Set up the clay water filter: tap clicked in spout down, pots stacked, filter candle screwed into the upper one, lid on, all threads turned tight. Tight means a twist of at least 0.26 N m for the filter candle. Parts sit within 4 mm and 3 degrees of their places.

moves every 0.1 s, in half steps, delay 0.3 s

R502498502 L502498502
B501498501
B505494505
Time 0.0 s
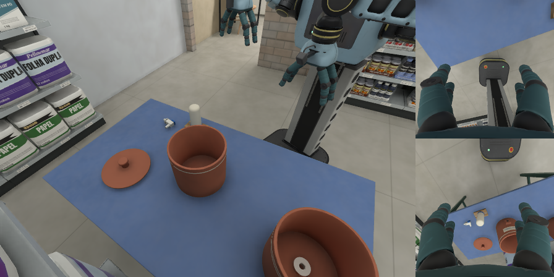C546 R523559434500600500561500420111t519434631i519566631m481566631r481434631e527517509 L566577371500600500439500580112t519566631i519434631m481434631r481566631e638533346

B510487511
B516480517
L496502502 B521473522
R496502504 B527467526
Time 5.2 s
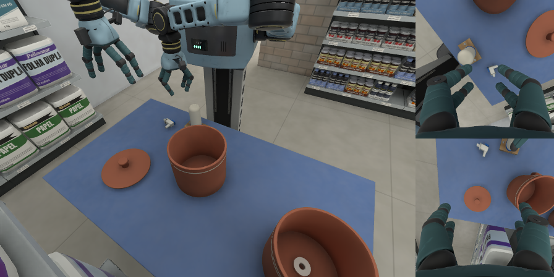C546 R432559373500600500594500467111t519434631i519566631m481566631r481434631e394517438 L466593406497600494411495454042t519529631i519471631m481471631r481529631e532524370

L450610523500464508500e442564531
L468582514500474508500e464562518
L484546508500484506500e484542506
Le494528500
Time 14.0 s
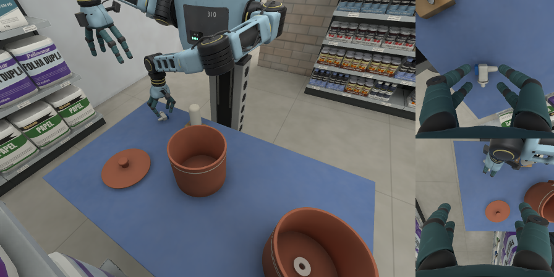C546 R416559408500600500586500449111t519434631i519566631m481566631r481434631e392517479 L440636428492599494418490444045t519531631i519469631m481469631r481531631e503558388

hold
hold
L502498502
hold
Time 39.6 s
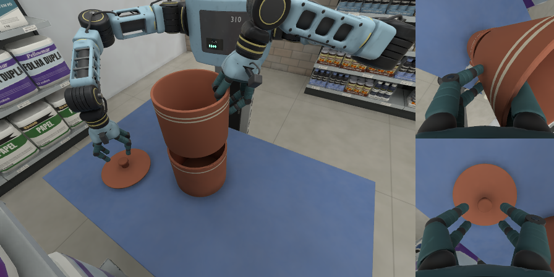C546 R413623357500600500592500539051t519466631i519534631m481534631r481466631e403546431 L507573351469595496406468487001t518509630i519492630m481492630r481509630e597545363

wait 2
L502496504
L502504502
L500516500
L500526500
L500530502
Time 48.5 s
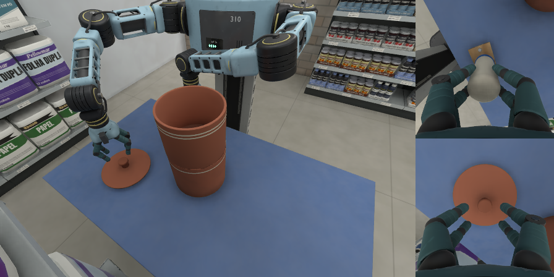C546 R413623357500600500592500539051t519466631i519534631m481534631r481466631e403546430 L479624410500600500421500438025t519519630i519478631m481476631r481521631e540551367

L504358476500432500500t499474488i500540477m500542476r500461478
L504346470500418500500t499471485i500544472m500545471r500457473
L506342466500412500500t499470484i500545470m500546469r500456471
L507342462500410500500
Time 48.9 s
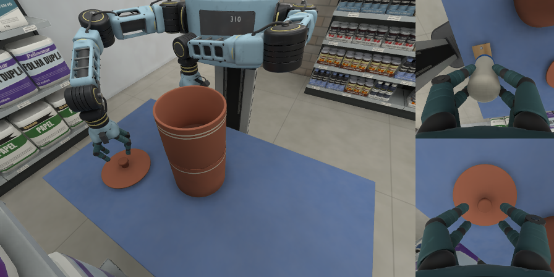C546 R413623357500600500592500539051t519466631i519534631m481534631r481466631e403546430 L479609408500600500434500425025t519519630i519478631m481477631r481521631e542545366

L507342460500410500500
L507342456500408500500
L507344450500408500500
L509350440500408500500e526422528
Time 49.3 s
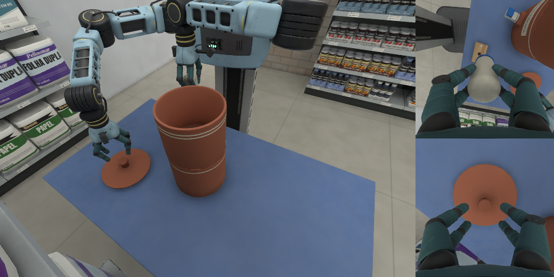C546 R413623357500600500592500539051t519466631i519534631m481534631r481466631e403546430 L480583402500600500478500403024t520519630i519479630m481477631r481521631e547533366

L511358426500410500500e530416536
L513374408500410500500e529416542
L513394390500410500500e523428540
L516424370500410500500e516446534
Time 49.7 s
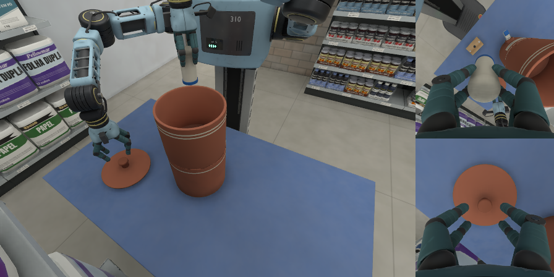C546 R413623357500600500592500539051t519466631i519534631m481534631r481466631e403546430 L481557393500600500530500405024t520519630i519479630m481477631r481521631e551520369

L516452356498410500500e504472522
L518478348498412500500e492494508
L516496354496416500500
L516508382496430500500
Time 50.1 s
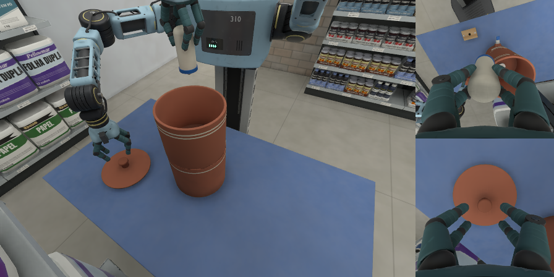C546 R413623357500600500592500539051t519466631i519534631m481534631r481466631e403546430 L483541374501600501574501432024t520519630i519479630m481477631r481521631e556508376

L511512416496448500500
L509510456498470500500
L504508482
hold
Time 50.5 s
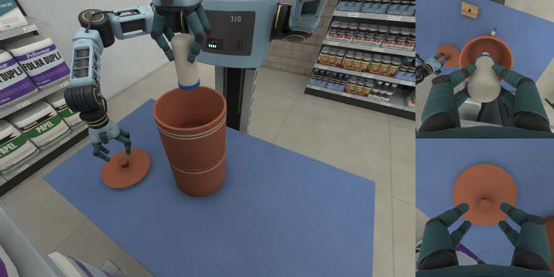C546 R413623357500600500592500539051t519466631i519534631m481534631r481466631e403546430 L485539351500600501596500472024t520519630i519479630m481477631r481521631e554508376

hold
hold
hold
L504498502t498471485i501545470m501546469r501456470
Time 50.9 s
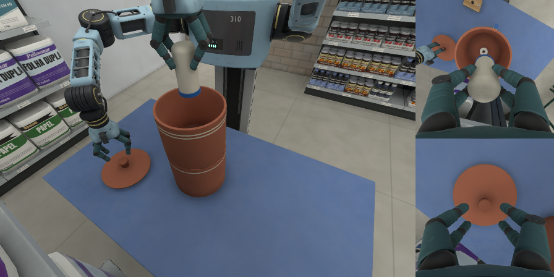C546 R413623357500600500592500539051t519466631i519534631m481534631r481466631e403546430 L485541347500600501598500481024t520519630i519479630m481477631r481521631e552509376

Li501545470m501546469r501456470
Li501545470m501546470r501456471
L506498502i501545470m501546470r501456471
Li501545470m501546470r501456471
Li501545470m501546470r501456471
Li501545470m501546470r501456471
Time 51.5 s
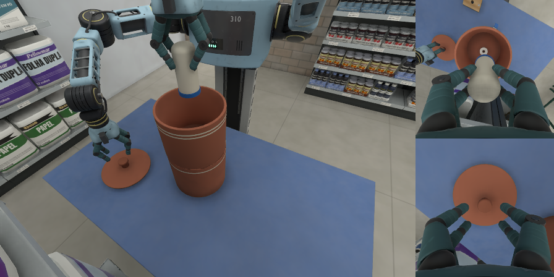C546 R413623357500600500592500539051t519466631i519534631m481534631r481466631e403546430 L485541347500600500598500481024t519519630i519479631m481477631r481521630e552509376

Li501545470m501546470r501456471
Li501545470m501546470r501456471
Li501545470m501546470r501456471
Li501545470m501546470r501456471
Li501545470m501546470r501456471
Li501545470m501546470r502456471
Li502545470m502546470r502456471
Li502545470m502546470r502456471
Li502545470m502546470r502456471
Li502545470m502546470r502456471
L502500502t499471486i502545470m502546470r502456471
L502512504500496502500i502545470m502546470r502456471
L502530504498492502500i502545470m502546470r502456471
L500562504498490502500i502545470m502546470r502456471
L500592502498488502500i502545470m502546470r502456471
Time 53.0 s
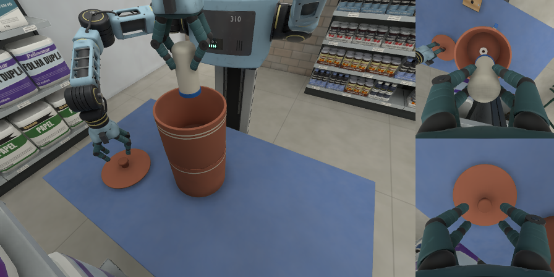C546 R413623357500600500592500539051t519466631i519534631m481534631r481466631e403546430 L485541347500600500598500481024t519519630i519479631m481477631r481521631e553509376

L498614504500488502500i502545470m502546470r502456471
L498624504500488504500i502545470m502546470r502456471
L500622504500488502500i502545470m502546470r502456471
L502612504500488502500i502545470m502546470r502456471
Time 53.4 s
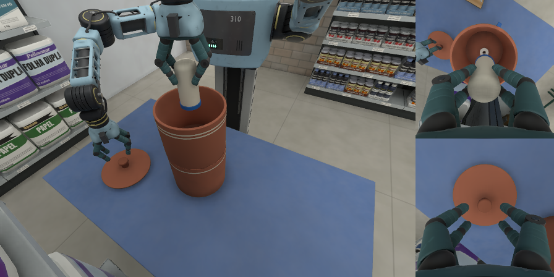C546 R413623357500600500592500539051t519466631i519534631m481534631r481466631e403546430 L485552347499600499599501487024t519519630i519479631m481477631r481521631e556511373

L504588502i502545470m502546470r502456471
L504564502i502545470m502546470r502456471
L504542500500498500500i502545469m502546469r502456470
L502526502i502545469m502546469r502456470
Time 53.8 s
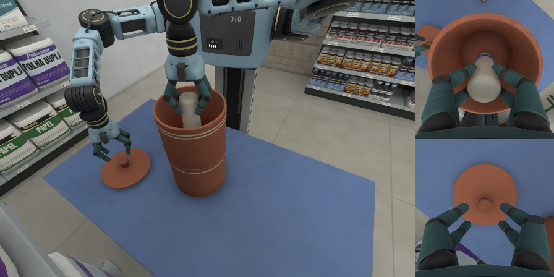C546 R413623357500600500592500539051t519466631i519534631m481534631r481466631e403546430 L484572348499600499600501494024t519519630i519479631m481477631r481521631e559517369

L502516502500500498500i502545469m502546469r502456470
L502508502i502545469m502546469r502456470
L502504500500500498500i502545469m502546469r502456470
L502502500i502545469m502546469r502456470
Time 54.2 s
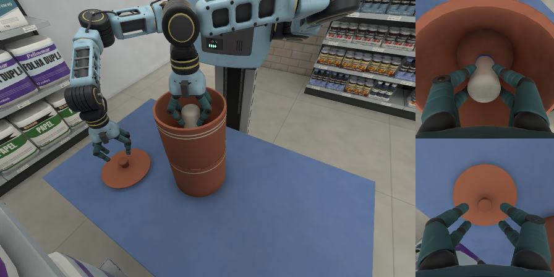C546 R413623357500600500592500539051t519466631i519534631m481534631r481466631e403546430 L484580347499600499600501496024t519519630i519479630m481477631r481521630e559520367

Li502544470m502546469r502456470
Lt498471486i502544470m502546469r502456470
Li502544470m502546469r502456470
Li502544470m502546469r502456470
L502502500500514500500i502544470m502546469r502456470
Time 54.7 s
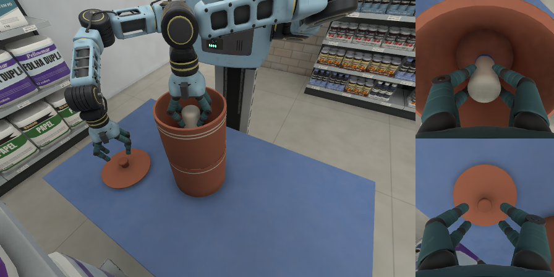C546 R413623357500600500592500539051t519466631i519534631m481534631r481466631e403546430 L484580348500600499600500495024t519519630i519479630m481477631r481521631e559520367

L502502500500538500500i502544470m502546469r502456470
L502502500500572500500i502544470m502546469r502456470
L502502500500604498500i502544470m502546469r502456470
L502502500500626498500i502544470m502546469r502456470
L502502500500638498500i502544470m502546469r502456470
L502502502500642500500i502544470m502546469r502456470
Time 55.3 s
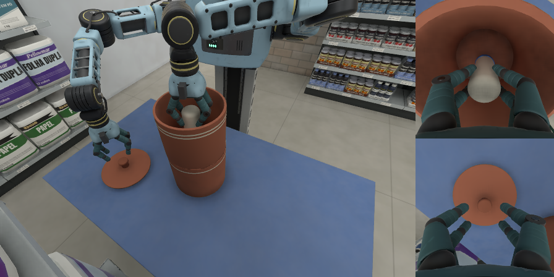C546 R413623357500600500592500539051t519466631i519534631m481534631r481466631e403546430 L484580348499600499598501478024t519519630i519479630m481477631r481521630e559521366

L502502502498644500500i502544470m502546469r502456470
L502502502498644500500i502544470m502546469r502456470
L502502502498644500500i502544470m502546469r502456470
L502502502498644498500i502544470m502546469r502456470
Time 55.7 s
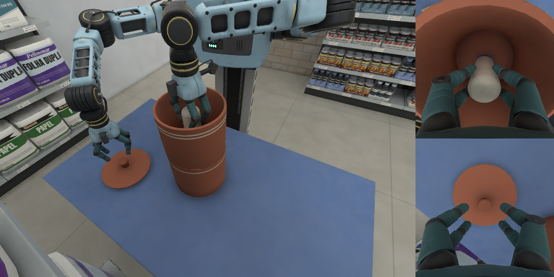C546 R413623357500600500592500539051t519466631i519534631m481534631r481466631e403546430 L484581347500600500565500424024t519519630i519479630m481477631r481521631e559525365

L502502502498644498500i502544470m502546469r502456470e496516496
L502502504498644500500i502544470m502546469r502456470
L502502504500642500500i502544470m502546469r502456470
L502502504500642500500i502544470m502546469r503456470
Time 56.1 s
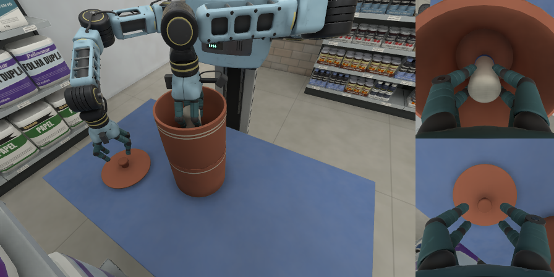C546 R413623357500600500592500539051t519466631i519534631m481534631r481466631e403546430 L484581347499600500478500402024t519519630i519479630m481477631r481521631e560528363

L502502504498644500500i503544470m502546469r503455470
L504502504498644500500i503544470m503546469r503455470
L504502504498644500500i503544470m503546469r503456470
L504502504500644500500i503544470m503546469r503456470
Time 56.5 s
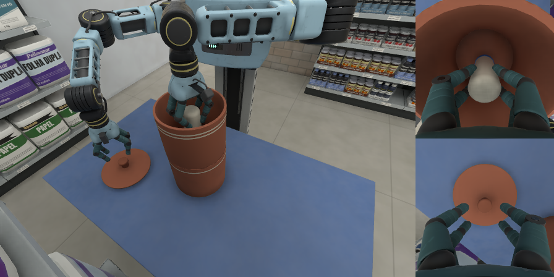C546 R413623357500600500592500539051t519466631i519534631m481534631r481466631e403546430 L484581347500600500419500441024t519520630i519479630m481477630r481522631e559530363

L504502502500644500500i503544470m503546469r503456470e498510498
L504502502500644500500i503544470m503546469r503456470
L504502502500644500500i503544470m503546469r503456470
L504502502500644500500i503544470m503546469r503456470
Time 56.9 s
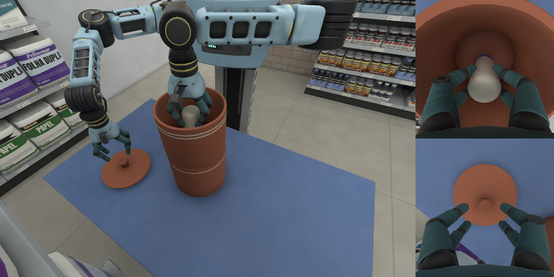C546 R413623357500600500592500539051t519466631i519534631m481534631r481466631e403546431 L484581347500600500404500529024t519520630i519479630m481477630r481521631e559533362

L504502502500644500500i503544470m503546469r503456470
L504502502498642500500i503544470m503546469r503456470
L504502502500642500500i503544470m503546469r503456470
L504502500500644500500i503544470m503546469r503456470
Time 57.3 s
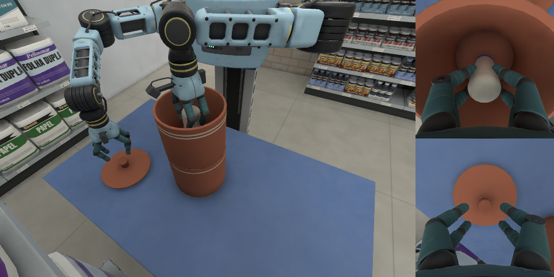C546 R413623357500600500592500539051t519466631i519534631m481534631r481466631e403546431 L484581347500600500456500590024t519520630i519479630m481477630r481521631e559534362

L504502500500644500500i503544470m503546469r503456470
L504502500500644500500t498471486i503544470m503546469r503456470
L504502500500644500500i503544470m503546469r503456470
L504502500500618500500i503544470m503546469r503456470
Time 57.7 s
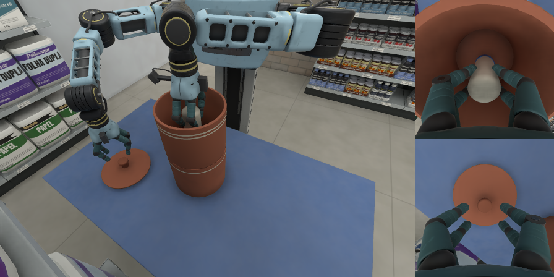C546 R413623357500600500592500539051t519466631i519534631m481534631r481466631e403546430 L484581348500600499526501597024t519520630i519479630m481477630r481521631e559536362

L504502500500574500500i503544470m503546469r503456470
L504502500500534500500i503544470m503546469r503456470
Li503544470m503546469r503456470
Li503544470m503546469r503456470
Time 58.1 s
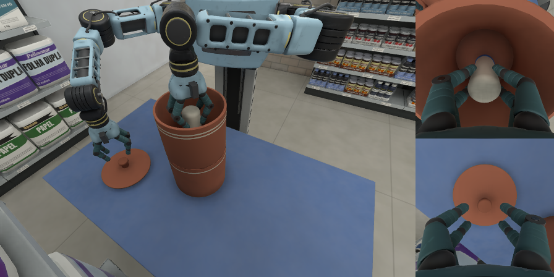C546 R413623357500600500592500539051t519466631i519534631m481534631r481466631e403546430 L484581348500600500592500539024t519520630i519479630m481477630r481521631e559538361

Li503544470m503546469r503456470
L502498500i503544470m503546469r503456470
Li503544470m503546469r503456470
Li503544470m503546469r503456470
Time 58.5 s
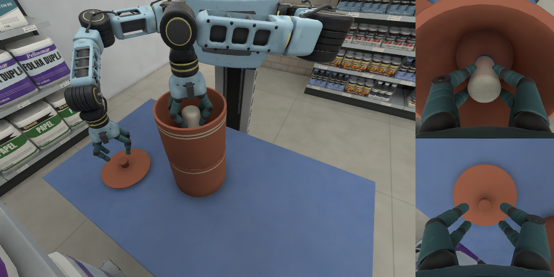C546 R413623357500600500592500539051t519466631i519534631m481534631r481466631e403546430 L484581348500600500597500525024t519520630i519479630m481477630r481521631e559538361

Li503544470m503546469r503455470
Li503544470m503546469r503455470
Li503544470m503546469r503455470
Li503544470m503546469r503455470
Li503544470m503546469r503455470
Lt499472488i502543472m502544471r502457472
L502500500500498500500t499486495i502523490m502524490r502476490
L502502500500496500500t500501500i500499500m500499500r500501500
L502502500500486500500t500502500i500498500m500498500r500502500
L502502500500474500500t500504500i500496500m500496500r500504500
L504502500500446500500t499507500i500494500m500494500r500505500
L504502500500412500500t499508500i500493500m500493500r500506500
L504500502500384502500m500497500
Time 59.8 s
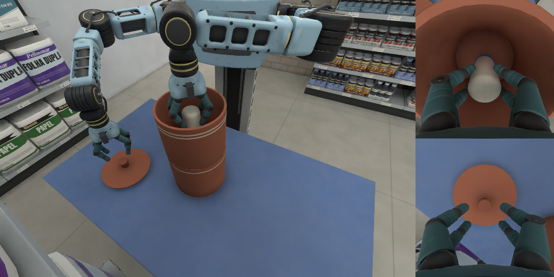C546 R413623357500600500592500539051t519466631i519534631m481534631r481466631e403546430 L484581348500600500596500526028t519522631i519477630m481476631r481523631e559538361

L502498502500370502500t500502500i500498500r500502500
L502498502500366502500m500501500
L502498502500366500500
L502500502500366500500
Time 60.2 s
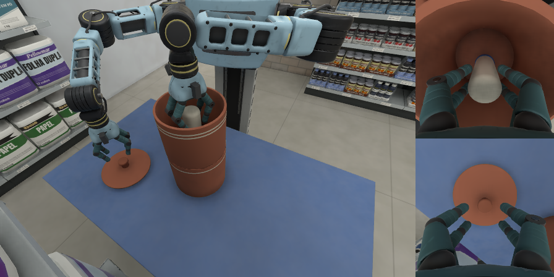C546 R413623357500600500592500539051t519466631i519534631m481534631r481466631e403546430 L484581347500600500576500565043t518530631i519471630m481469631r481529631e559538361

L504498502500366500500
L504498502500366502500
L504498502500364502500
L502500502500364500500e498488504
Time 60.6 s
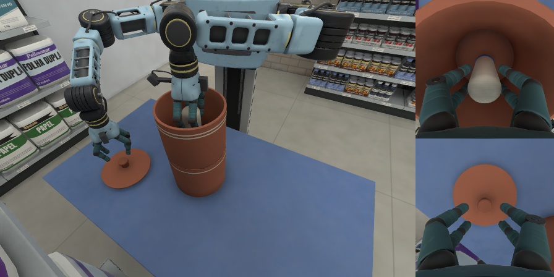C546 R413623357500600500592500539051t519466631i519534631m481534631r481466631e403546430 L484581347500600500509500600044t519530631i519470630m481470631r481530631e559537361

L502500500500364500500
L502500500500366500500
L502498502500366502500
L504498502500366500500
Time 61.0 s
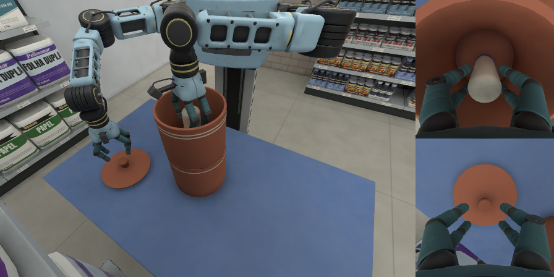C546 R413623357500600500592500539051t519466631i519534631m481534631r481466631e403546430 L484581347500600500436500577044t519530631i519470630m481470631r481530631e559536361

L504498502500366500500
L502498502500366500500
L502500502500364502500
L502500502500364502500
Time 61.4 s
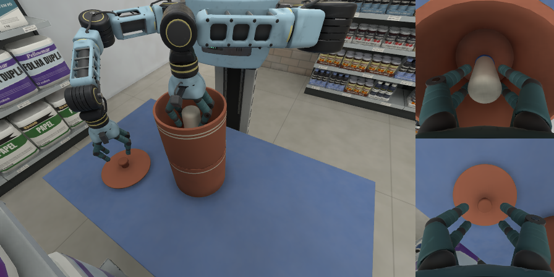C546 R413623357500600500592500539051t519466631i519534631m481534631r481466631e403546431 L484581347500600500400500510044t519530631i519470630m481470631r481530631e559534362

L504498502500364500500
L504498502500366500500e496486504
L502498502500366500500
L502500500500366502500
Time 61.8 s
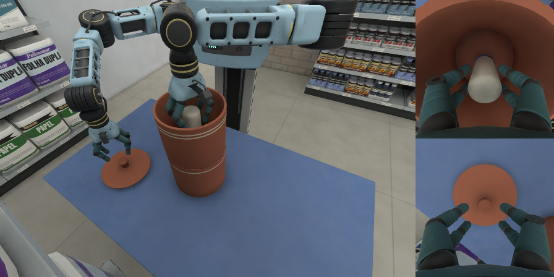C546 R413623357500600500592500539051t519466631i519534631m481534631r481466631e403546431 L484581347500600500417499445044t519530631i519470630m481470631r481530631e560532362

L502500500500366502500
L502498500502366502500
L502498502502366500500e496482508
L504498502502364500500
